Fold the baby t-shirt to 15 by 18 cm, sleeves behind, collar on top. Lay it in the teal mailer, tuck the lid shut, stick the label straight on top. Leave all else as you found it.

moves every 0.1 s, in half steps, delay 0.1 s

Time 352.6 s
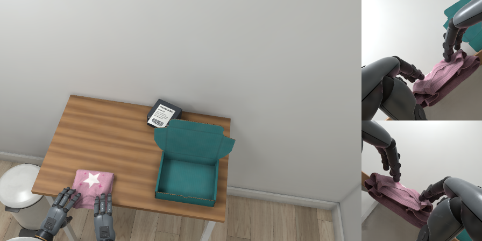C555 R448838380489557581492418557096t517488622i528599625m506607625r482607621e531786312 L421837384531557576478582447096t517513622i529399625m506393625r482393621e383797256

hold
hold
hold
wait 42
R498500502504500501500t500508502i500498501m500498500r500498500 L500500500502500498500t500491502i499506501m500502500r500502500
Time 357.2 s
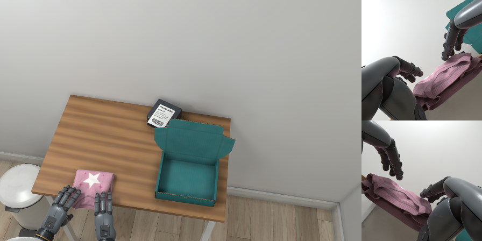C555 R448837381489556582492417555096t517487622i529604624m506607625r482607621e531786312 L421836385532556577479583448096t517513622i529394623m506393625r482393621e384798257

R498500502506500501500i500496501m500495500r500495500 L502500502507500497500i499508501m500505500r500505500
R498502502508500502500i500496500m500495500 L503502503509500498500
R497502503510500502500i500495500m500495500r500496500e484502507 L503502503509498496500m500505500r500504500
R499502504512500501500m500495500r500496500 L503502505511498496500m500505500r500504500
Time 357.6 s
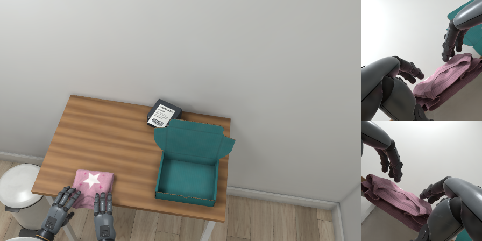C555 R448837381488552584493415552091t517494624i528600625m506603624r482603621e530787312 L421836386533552579480585452089t517505624i528402625m506397625r482397621e384798258

R499500504512500501500t500504500i500499500m500499500r501493500 L503502505511500496500t500497500i500502500m500501500r500504500
R497502505512500503500t500501500m500498500r500499500 L503504505511500496500t500501500i500501500m500502500
R496502507512500503500m500498500r500499500 L503504507511500494500t500501500
R498502508512500501500m500498500 L503502507511500494500i500499500m500502500e492510519
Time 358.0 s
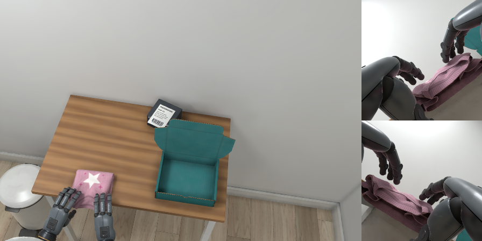C555 R447837382487544589494410544085t517498624i528598625m506600624r483597621e526788313 L422836387534544583483590459084t517503624i528404625m506400625r483402621e386799260

R500500508510500500500 L503500507511500496500
R500500508510500502500 L504500509509500498500e488508518
R500500508510500502500 L504500509507500497500e488508518
R498500510508500502500 L502500509509500498500e490508518
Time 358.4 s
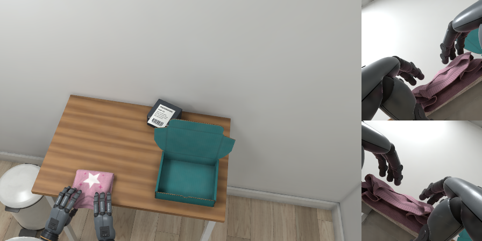C555 R447837384487536592495407536085t517496624i528598625m506598624r483598621e523790314 L423836388535536586486593467085t517504624i528403625m506402625r483402621e384801264

R498498510508500502500 L502500509507500497500e492508519
R500498510508502500500 L502500509507500497500e490506518
R502500509506502499500 L502500509507500497500e490506518
R500500508504500501500 L502498509505500497500e490506516
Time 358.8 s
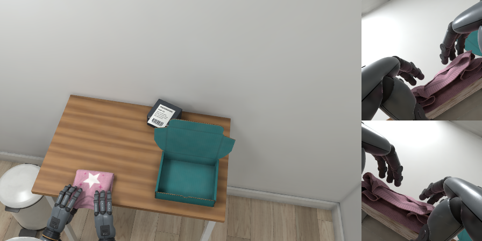C555 R447836387487529595496404529085t517496624i528598625m506598624r483598621e519791315 L423836391536530589488596473085t517504624i528403625m506402625r483402621e382803269

R500500508504500501500 L502498509505500497500e491504514
R500498508504500501500 L503498507e491504512
R501498506504500501500 L501498506502502500500e490502510
Le492502507
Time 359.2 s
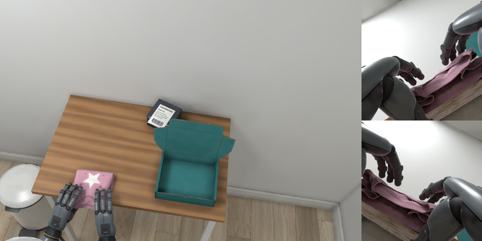C555 R447836389487526596497404526085t517496624i528598625m506598624r483598621e518791315 L424836393536526589490596476085t517504624i528403625m506402625r483402621e379804272

L500500500
hold
hold
R500500498t500505500i499495500m500495500r500495500 Lt500495500i499506500m500505500r500505500
R501498496i499490500r501490500 L498498498502500498500t500490500r501510500e489498502
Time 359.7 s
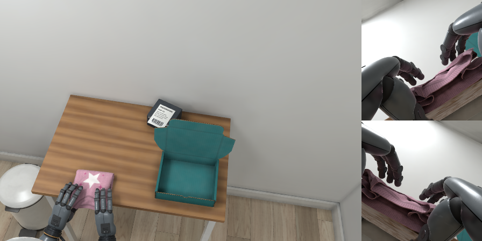C555 R447836389487526596497403526085t517496624i528598625m506598624r483598621e518791315 L424836393537526589490597476085t517504624i528403625m506402625r483402621e379804272

R501498496502500500500i500495500m500495500r500496500 L499496496t500494500i499506500m500505500r500504500e483498502
R499498496t500504500i500496500m500495500r500496500 L499496496t500497500i500505500m500505500r500504500e485498501
R499496494t500504500i500498500m500495500r500498500 L499496494t500498500m500505500r500502500e488498497
R499494494502500500500t500501500i500499500m500499500 L499494494502500500500t500495500i500503500m500501500r500503500e486496497
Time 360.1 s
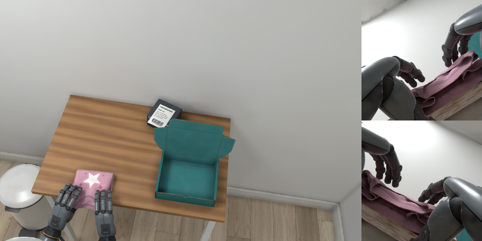C555 R447836388487525596497403525072t517502624i527590625m506591624r484590621e518791315 L424835392537525589490597477070t517497624i527411625m506409625r483409621e376804272

R499492494t500506500i500496500m500499500r500494500 L499492494t500499500i500501500m500502500e486496497
R499490494t500501500i500499500m500499500r500499500 L499490494t500498500i500503500r500504500e487494495
R499488494t500504500i500498500m500498500r500496500 L497490493t500501500i500499500r500501500e485494495
R499488494t500499500i500501500r500502500 L499488494i500499500e485494495
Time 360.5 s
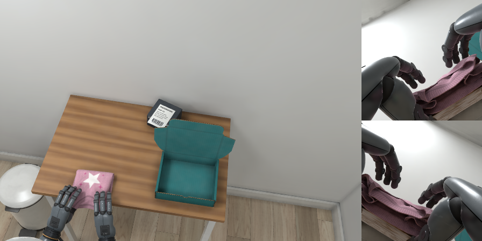C555 R447834387487524596497403524066t517506624i527587625m506589624r484586621e519791315 L423833391537524590490597478065t517494624i527413625m506411625r484412621e374803272

R501488496 L501488494e487496495
R501488496t500499500 L501488496r500499500e487496495
R499490496 L498488498e491496494
R498490498498500500500 L498490498498500500500e497496493
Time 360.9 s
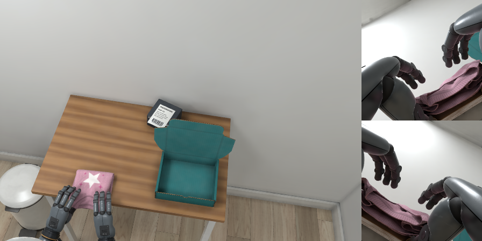C555 R447831385487524596497403524066t517506624i527588625m506588624r484588621e521790315 L423831390537524590490597478066t517494624i527412625m506412625r484412621e371802271

R500492500 L500492498e500496492
R500492500 L500492498e499496494
R500494498 L500492500500500502500e499498494
R500494500498500500500 L500494500e499498496
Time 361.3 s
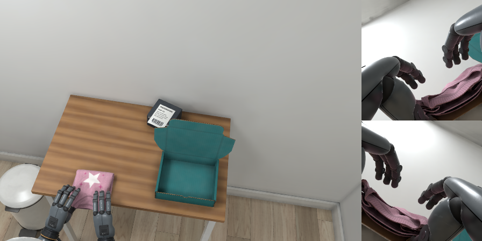C555 R447829385487525596497403525066t517506624i527588625m506588624r484588621e522789315 L423829389537525589490597477066t517494624i527412625m506412625r484412621e370801269

L500496500e498498498
Le500498498
hold
hold
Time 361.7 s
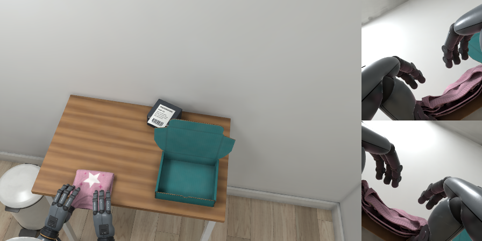C555 R447829385487526596497403526066t517506624i527588625m506588624r484588621e523788316 L423828389537526589490597477066t517494624i527412625m506412625r484412621e370801269

R501506496t500505500i500495500m500494500r500495500 L500506498t500496500i499506500m500506500r500505500
R501510496t500510500i499489500m500489500r501489500 L499510496t500490500i499512500m500511500r501511500
R498508498t500511500i499489500m500489500r501489500 L498508498t500490500m500511500r501511500
Rt500503500i500499500m500499500r500495500 L500502500498500500500t500491500i500505500m500505500r500505500
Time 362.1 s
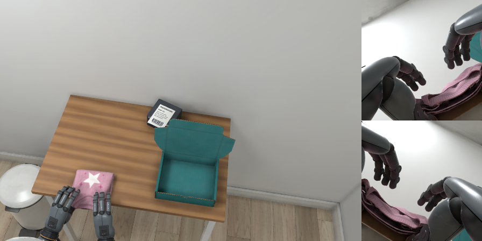C555 R447830385487526596497403526049t517513624i526579625m506579625r485579621e522789315 L423829389537526589490597477049t517487624i526422625m506421625r485421621e370801269

Rt501512498i500494499m500497499r500495500 L500500500t500498500i500502500m500503500r500503500
Rt500502500i500498500m500498500r500499500 Lt500498500i500501500
R500500498t500503500i500496500m500497500r500495500 Lt500498500i500503500m500503500r501506500
R500506498r500497500 L498506498t500496500i500504500m500505500
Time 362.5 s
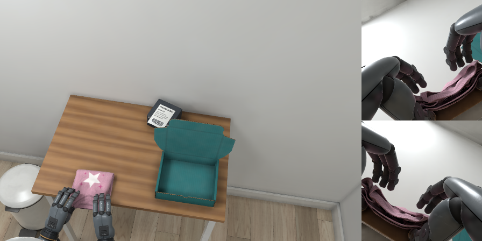C555 R447830385487526596497403526040t517519623i526575625m506577624r485575621e522789315 L423829389537526589490597476043t517484624i526424625m506424625r485424621e370801269

R501510496t500506500i499493500m500494500r501494500 L499510496t500491500i499509500m500506500r501506500
Rt500509500i500495500m500489500r501494500 L500508498t500490500i500505500m500505500r501506500
R500502498t500504500i500495500m500493500r501494500 Lt500495500i500505500m500505500r501506500
Rt500504500i500495500m500495500 Lt500498499i500501500m500501500r500505500
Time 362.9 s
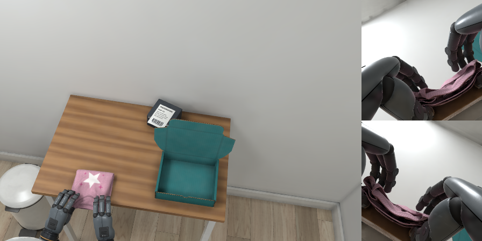C555 R447832384487526596497403526027t517525624i526570625m506568625r486568621e522790314 L423831388537526589490596476027t517474624i526431625m506431625r486433621e370801269

Rt500504499i500497499r500495500 Lt501490497i499507499m500503499r500505500
Rt501515496i499492498m500496499 Lt500497500i500502500m500503500r500502500
Rt502524492i499487496m500493497r500496500 Lt500498500i500504500m500505500r501506500
Rt502524491i499486496m500492497 Lt499500501i500503500m500504500r501506500
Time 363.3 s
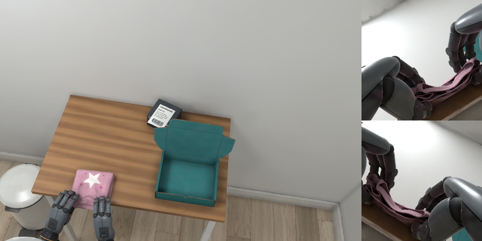C555 R447832384487526596497403526008t518538620i525561623m506564623r486563621e522790314 L423831388537526589490596476019t517470623i525435624m506434625r486437621e370801269

Rr500497500 Lt500497500i500504500m500505500r501506500
Rt502515495i499490497m500494499 Li500504500m500505500r501506499
Ri499489497r500498500 Lt500496500i500504500m500505500r501506499
Rt502516493i499488496m500493498r500497500 Lt500496500i500504500m500505500r501506500
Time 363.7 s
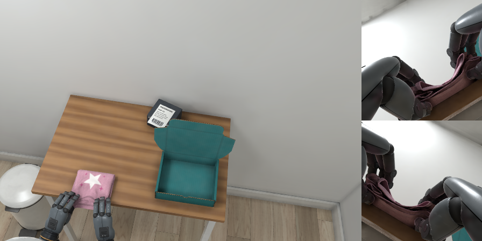C555 R447832384487526596497403526004t517541620i525561623m506562624r486560621e522790314 L423831388537526589490596476011t517468623i525440625m506440625r487445621e370801269

Rt502517493i499486496m500492498r500497500 Lt500496500i500505500m500505500r500505500
Rr500497500 Lt500496500i500505500m500505500r500505500
Ri499486495 Lt500495500i499505500m500506500
R500498502t503519492i499485495m500491497r500498500 L500496500t500494500i499506500m500506500
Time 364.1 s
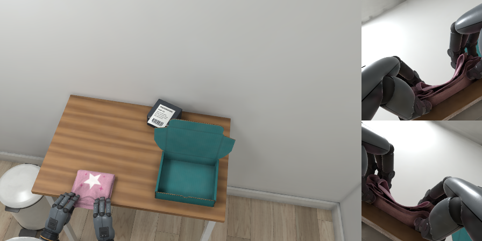C555 R447832384487526596497403526004t517540621i525560624m506560624r487557621e522790314 L423831388537526589490596476006t517466624i524443625m506444625r487451621e370801269

R500490502496500501500 L500490500498500502500t500498499i499507499m500507499
R502484502494500501500r500498500 L500484502494500501500i499509498m500507498
R502480502494498501500t503521491i499485494 L500482502492500500500t501484495i499510496m500506496
R501478504492500500500m500491496 L501478504492500500500t503471490i499514494m500508495
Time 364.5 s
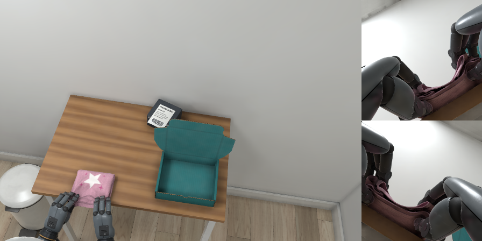C555 R447829384487530595497404529003t517540621i525560624m506560624r487555621e524788315 L423828388537530588489595472004t516469625i524448625m506449626r487452621e370800267

R499476506489500502500i499484494r500499500 L501476504489500502500t504463485i499517491m500510494
R501476506489500502500 L501476504489500502500
R501472506489500502500 L501472506489500502500i498519492
R501470506489500502500 L500470508487498501500
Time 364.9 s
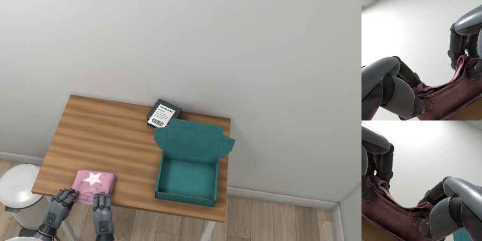C555 R447825386487536592498407536003t517540621i525559624m506560624r487554621e528786315 L423824389536536586488593466002t517465624i524446625m506447626r487452621e371799264

R500470508487500501500e520478511 L500470510487500501500
R502470511485500501500 L500470510487500501500
R501468513485500501500 L501470513485500501500
R503466515485500503500 L503466515483500502500
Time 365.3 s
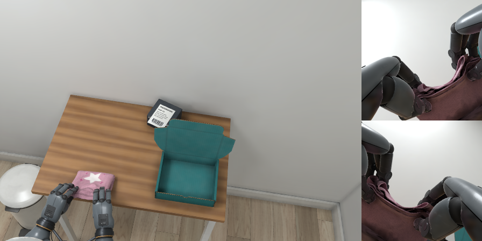C555 R447817388486547587499412547003t517540621i525559624m506560624r487554621e533780317 L423817392536546581488588455002t516466624i524447626m506447626r487452621e375798260

R502468517483500502500 L503466515483500502500
R502466519483500502500 L502466519483500502500
R503464523483500502500 L501466523481500502500
R503466525481500502500e516472512 L503464525481500502500
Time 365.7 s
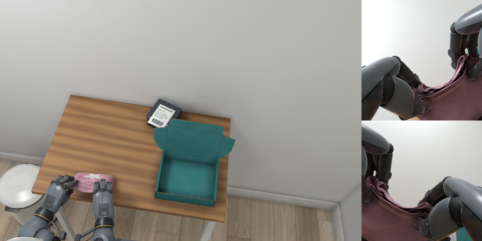C555 R448810392485558580501419558003t517539622i525559624m506559624r487554621e537776318 L424809396535558574486581443002t516466625i524447626m506447626r487452621e383800261

R504466528481500502500 L504464528481500502500
R504464528481500502500r500499500 L504466528481500504500e533518538
R504466528481500502500 L504466528481500504500e517520545
R502466527481500502500 L502466527481500502500e505520550
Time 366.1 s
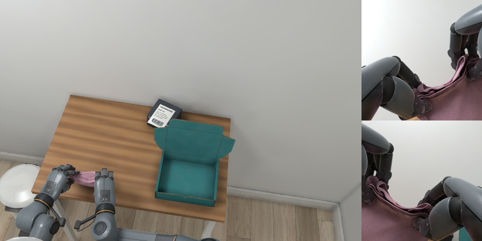C555 R449804397484567572502427569003t517539622i525559624m506559624r487554621e539772320 L425803401534568565484573433002t516466625i524447626m506447626r487452621e390803266

R503468525483500502500t503522490 L501468525484500501500e494518554
R503470523483500502500m500491497 L503470523483500502500e486516556
R504468521485500503500 L506470522485500503500e479514561
R506470520485500501500 L506470522485500503500e474512562
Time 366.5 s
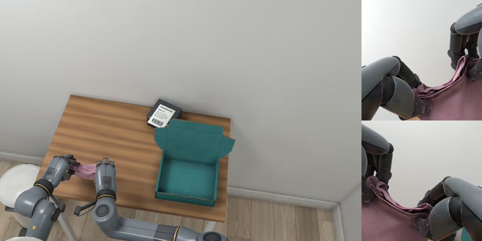C555 R449797403482577561504438579003t517539622i525559624m506559625r487553621e541765323 L426796407533577555483562423002t516466625i524447626m506447626r487452621e388807282

R506472520485500501500t503523490m500491496 L506472520485500503500e469508565
R508474520487500501500 L508474520487500501500e468504565
R508476518487500501500i499484494 L508476518487500501500e466502564
R509476516489500502500m500491496 L509476516487500501500e468498563
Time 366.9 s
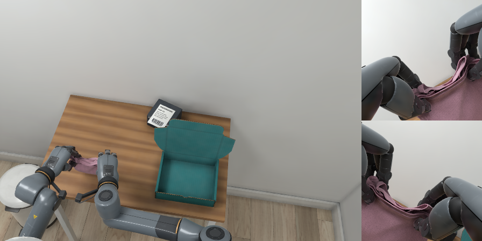C555 R451792407482582554504446584003t517539622i525559624m506559625r487553621e542760325 L427791411531582548482554418002t516466625i524447626m506448626r487452621e383809292

R509476514489500502500 L509478516489500502500e477494557
R509478514489500502500t504524490r500499500 L507480514491500502500e485494552
R507482514492500500500 L508482512492500500500e486494546
R508484512492500500500m500490496 L508484512492500500500e489492543
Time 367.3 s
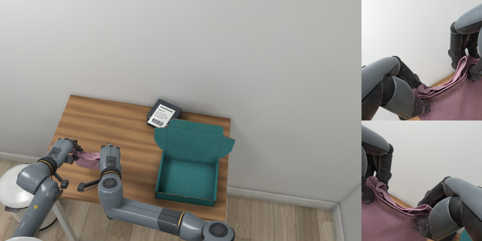C555 R453787410481586547504453588003t517539622i525558625m506559625r487552621e543754327 L429786414530586540482547413002t516466625i524447626m506448626r487452621e377807308

R506484510492500500500t504525489 L506484511493500503500
R505488507i499484493 L505488507494500501500
R503492503498500502500 L503492503
hold
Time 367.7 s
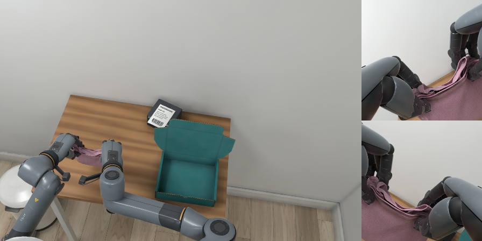C555 R454785412480588543505457590003t517539622i525558625m506558625r487552621e543752327 L430784416530588536482543411002t516466625i524447626m506448626r487452621e377806313

hold
hold
hold
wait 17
R510496502 L510498500
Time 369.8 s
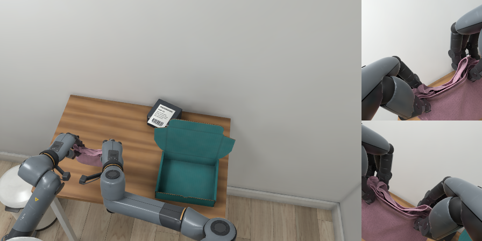C555 R454785411480588543505457590003t517539623i524558624m506558625r487552621e544752327 L430783416530588536482543411002t516466625i524447626m506448625r487452621e377806314

R520492502 L520494502
R526490502 L526490502
R531490501 L531490501
R533490501 L532490503
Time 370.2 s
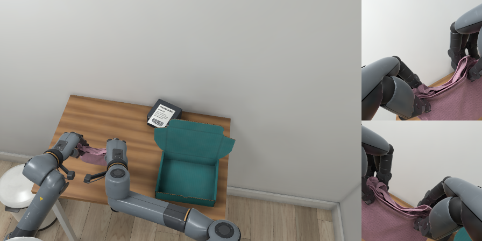C555 R459783412480588543505457590003t517539623i524558624m506558625r487552621e547750324 L435782416530588536482543411002t516466625i524447626m506448626r487452621e380806316

R534488501498500500500e522480484 L534488503
R536488502e522478482 L536488502498500502500e504492529
R538488502e523482478 L541488501e492486537
R542488503e524484476 L540488503e501488531
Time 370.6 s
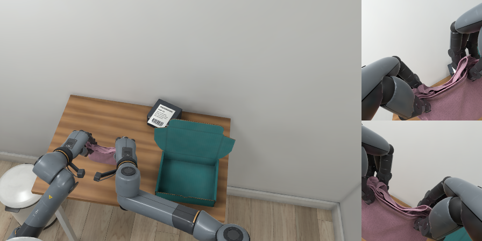C555 R466781412480588542505458591003t517539623i524558624m506558625r487552621e551747321 L442780416529589536482542411002t516466625i524447626m506448626r487452621e382805321

R545490502e524484475 L542490503
R547492502 L547490500
R549492502 L549492500e514488530
R549494500498500500500 L551494501e502484537
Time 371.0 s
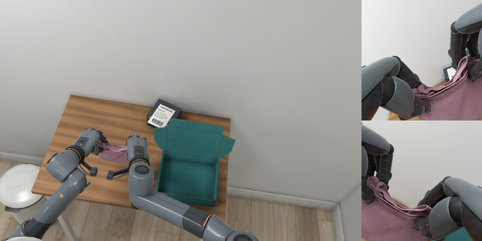C555 R476778413480588542505458591003t517539623i524558624m506558625r487552621e556744316 L452777417529589536482542411002t516466625i524447626m506448625r487452621e385803327

R551496501 L549496502498500500500e512486531
R553498501 L549498502e524488524
R553500501 L553498501e517486526
R555500502 L555500500e511482533
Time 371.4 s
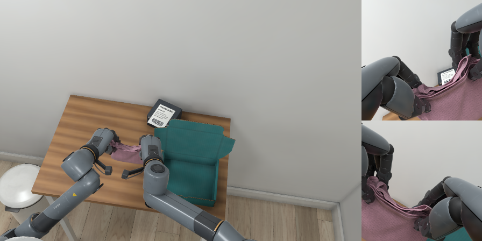C555 R488778413480589541505459591003t517539623i524558624m506558625r487552621e561740309 L464777417529589535482541411002t516466625i524447626m506448625r487452621e388800334

R555500502 L555500502e518484529
R555500502 L555500502e528486522
R555500500498500500500 L555500500498502500500e523482525
R555500500 L555500500e516476532
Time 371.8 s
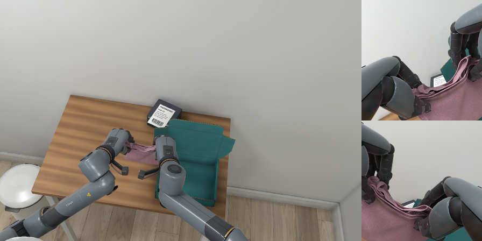C555 R501778413480589541505459591003t517539623i524558624m506558625r487552621e566737300 L478777417529589534481541411002t516466625i524447626m506448625r487452621e394795341

R555500502 L553500499e513472536
R555500502 L553502499e515472534
R555500500 L553502501e525476528
R553500499 L553500499e525474526
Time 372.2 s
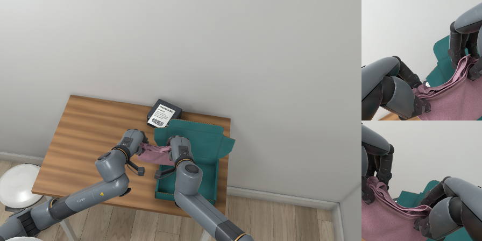C555 R514778413480589541505460591003t517539623i524558624m506558625r487552621e568734294 L490777417529589534482540410002t516466625i524447626m506448625r487452621e398790348

R551502499 L554500497e522468529
R551502499 L549502500e520466531
R549502500 L547502500498500500500e520466529
R547502500 L547502500e521464527
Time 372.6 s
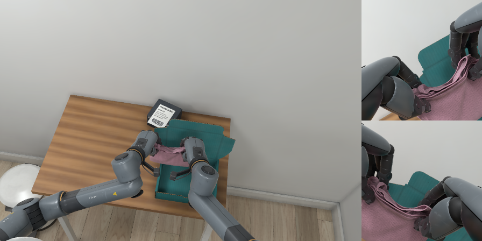C555 R525778413480589541505460591003t517539623i524558624m506558625r487552621e569731290 L501778417529589534481540410002t516466625i524447626m506448625r487452621e403782355

R545502500498500500500 L545500500e521464525
R543502499 L543500499e520464523
R541500499 L541502499e520464521
R537502500 L537502500e519464518
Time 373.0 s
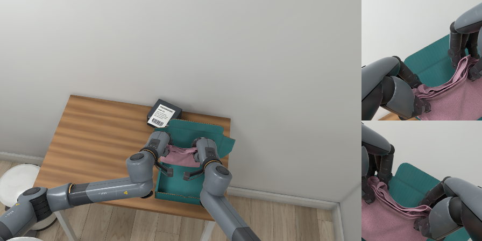C555 R535779413480589540505460592003t517539623i524558624m506558625r487552621e569728287 L511778417529590534482540410002t516466625i524447626m506448625r487452621e408774360

R535502499 L533502499e519466516
R531502499 L531502499e521476509
R527502500 L527502500
R515500499 L515500499
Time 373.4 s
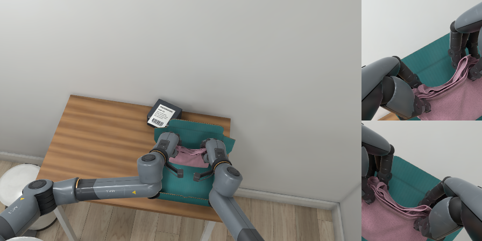C555 R542780413480589540505460592003t517539623i524558624m506558625r487552621e569727286 L518779417529590534482540410002t516466625i524447626m506448625r487452621e412769362

hold
R500498500 L498498500
hold
hold
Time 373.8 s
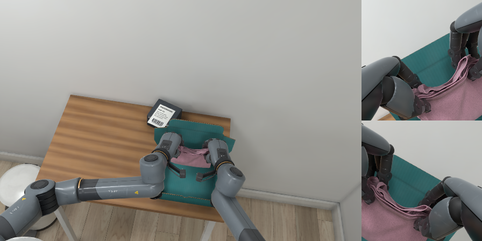C555 R543779413480589540505460592003t517539623i524558624m506558625r487552621e569727286 L518778417530589533481540410002t516466625i524447626m506448625r487452621e413769362

hold
hold
hold
hold
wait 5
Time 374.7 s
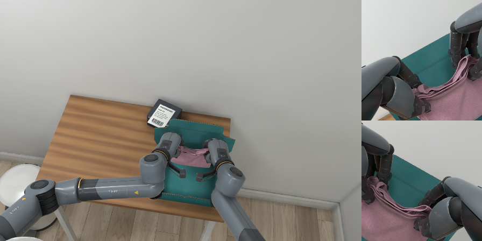C555 R543780413480589540505460592003t517539623i524558624m506558625r487552621e569727286 L519778417530589533481540410002t516466625i524447626m506448625r487452621e413769362

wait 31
R499504506 L501504506
R500510510 L502510511
R501514515 L501514513
R503514515502500500500 L501514515502500500500
R501514515 L501516516
